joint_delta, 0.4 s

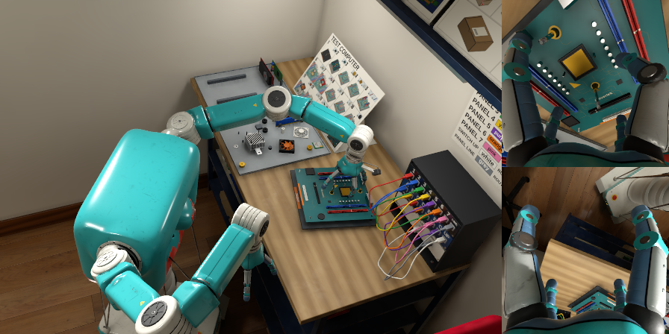R joints 123 66 -82 114 -55 92 149, 367 -176 241, 0 -1 -100, -24 97 -1, 126, tips 0 -73 123, 72 0 123, 0 72 123, -72 0 123. L joints 104 50 -106 52 -59 83 -44, 612 336 86, -4 -2 -100, 49 -87 -1, 95, tips 0 53 123, 79 0 120, 0 -55 124, -78 0 121. Torso joints 316. Base. Camera 454 -805 1326, -10 67 -73, 98 21 5

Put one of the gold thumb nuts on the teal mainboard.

R501500500500500501500500r500500500 L518498500485506525494504t500503500i516500489m500499500r482500488 B500500500
